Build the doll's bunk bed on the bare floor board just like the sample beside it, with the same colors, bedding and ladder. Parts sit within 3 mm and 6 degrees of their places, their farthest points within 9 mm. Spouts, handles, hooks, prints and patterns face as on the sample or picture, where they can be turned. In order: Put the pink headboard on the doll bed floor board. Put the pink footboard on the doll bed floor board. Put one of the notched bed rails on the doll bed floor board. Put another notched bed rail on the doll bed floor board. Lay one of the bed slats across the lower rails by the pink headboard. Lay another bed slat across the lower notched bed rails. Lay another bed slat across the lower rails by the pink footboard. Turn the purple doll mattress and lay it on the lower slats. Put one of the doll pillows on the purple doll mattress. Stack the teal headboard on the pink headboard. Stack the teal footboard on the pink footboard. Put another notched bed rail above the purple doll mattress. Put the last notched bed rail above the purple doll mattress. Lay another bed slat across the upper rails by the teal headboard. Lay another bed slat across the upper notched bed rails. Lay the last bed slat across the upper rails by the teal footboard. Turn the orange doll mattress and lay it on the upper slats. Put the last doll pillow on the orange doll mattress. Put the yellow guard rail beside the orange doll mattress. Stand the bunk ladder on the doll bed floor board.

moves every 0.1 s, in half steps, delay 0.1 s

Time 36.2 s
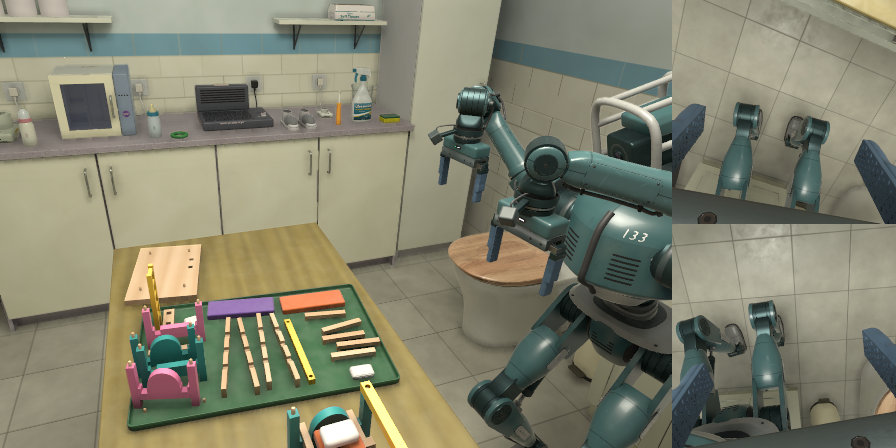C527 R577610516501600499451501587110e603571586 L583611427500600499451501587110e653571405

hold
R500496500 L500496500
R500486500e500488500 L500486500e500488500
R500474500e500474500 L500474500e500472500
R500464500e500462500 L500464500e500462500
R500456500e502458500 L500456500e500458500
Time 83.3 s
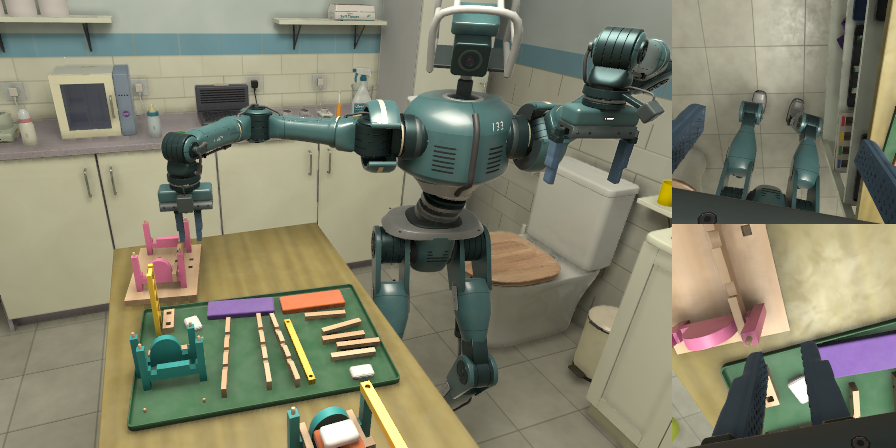C527 R423634483500600499598500522026e447583554 L607571442501600500401501489110e655531498

R569520423e490500443
R569520423500498500506
R569518421
R568518423500498500503
R568518423
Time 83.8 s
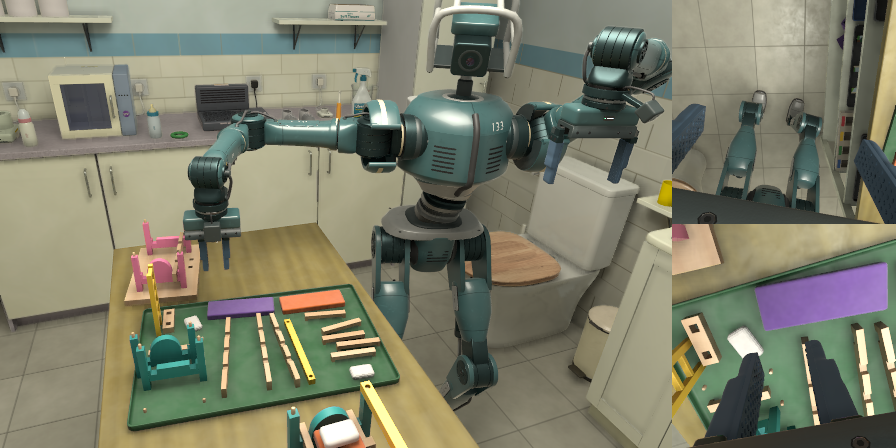C527 R443639461500600500597500523035e445583536 L607571442501600500401501489110e655531498

R568518423500498498503
R569518423
R568520425
R565524428498498500500
R554532437498498500504
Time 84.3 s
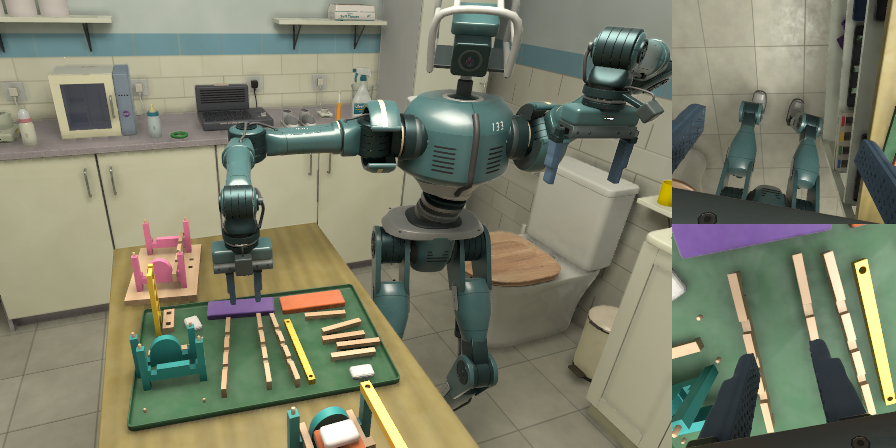C527 R463646439501600500597499524042e449585514 L607571442501600500401501489110e655531498

R543544450
R527542469e515504461
R513534486
R503518495
R500508500
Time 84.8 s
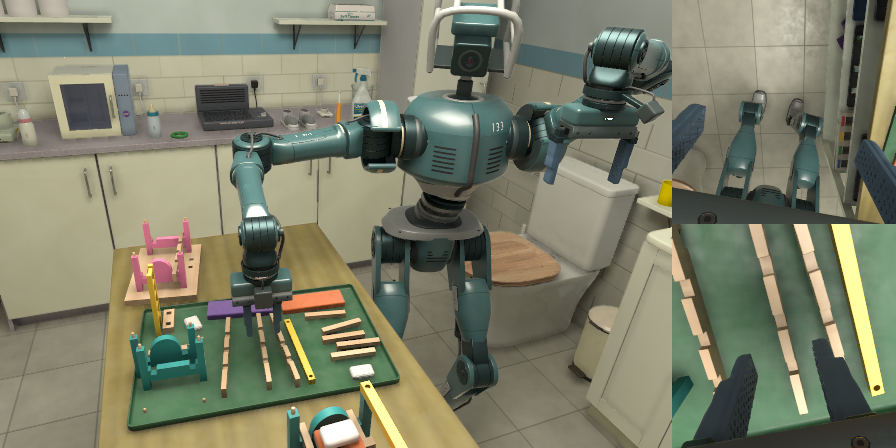C527 R468654433501600500597499524042e453586505 L607571442501600500401501489110e655531498

R500502500
hold
hold
R500508500500498500492
R500520502500498500477
R499536502
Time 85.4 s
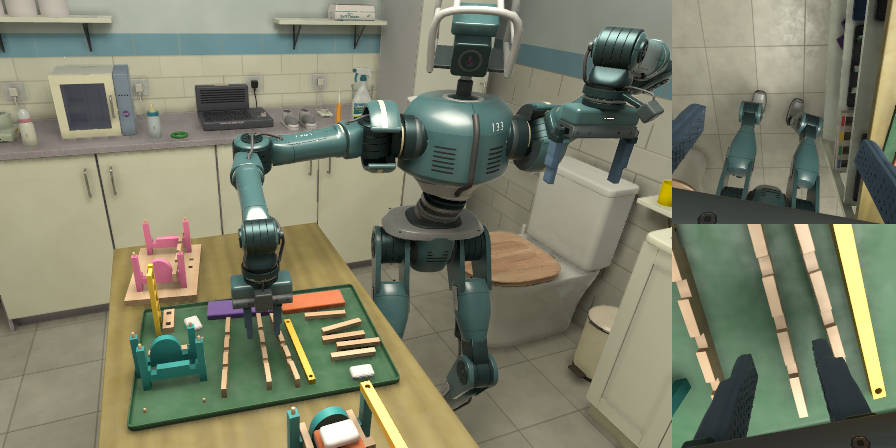C527 R468657433501600500597499525029e453587505 L607571442501600500401501489110e655531498

R498548500
R500544500
R502534500
R500524500
R498518500
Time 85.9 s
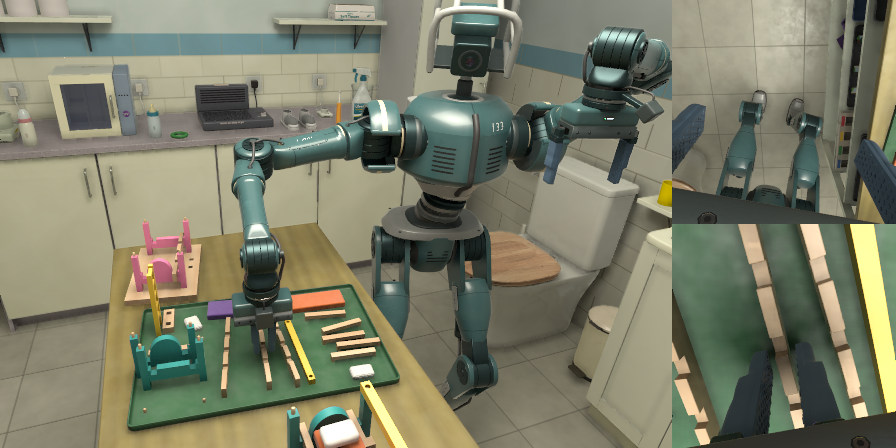C527 R468667433501600500597499525019e454590504 L607571442501600500401501489110e655531498

hold
hold
hold
R500500500502500500481
hold
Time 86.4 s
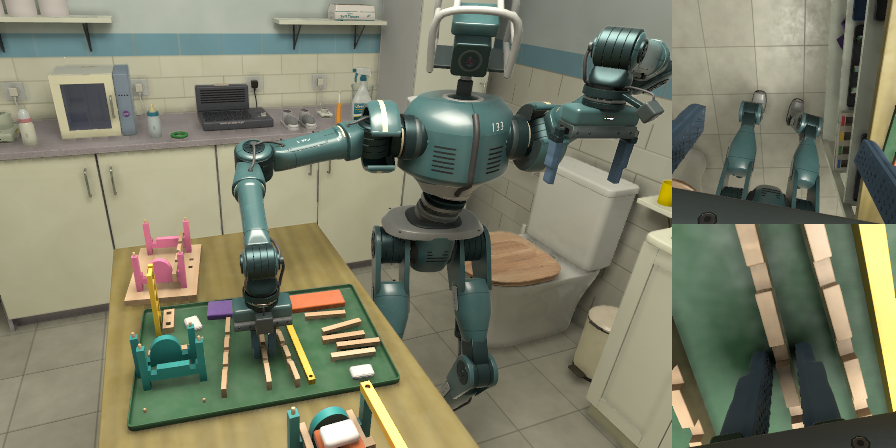C527 R468668433501600500597499525018e455590503 L607571442501600500401501489110e655531498

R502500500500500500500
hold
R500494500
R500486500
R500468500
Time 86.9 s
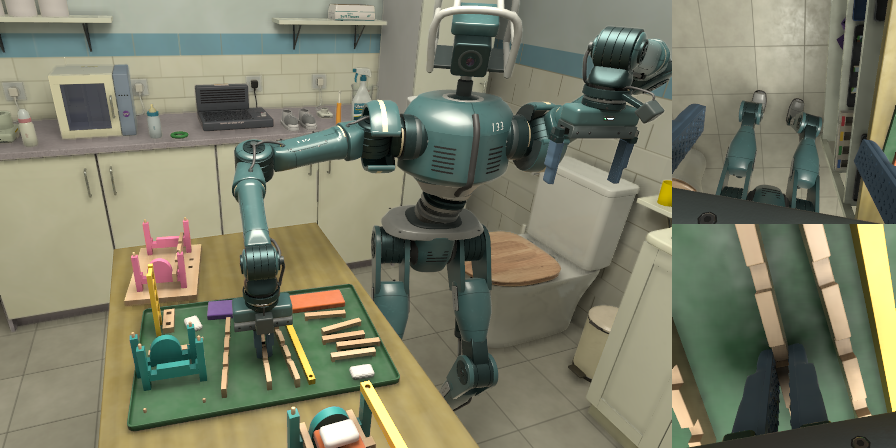C527 R468667433501600500597499525009e454590504 L607571442501600500401501489110e655531498

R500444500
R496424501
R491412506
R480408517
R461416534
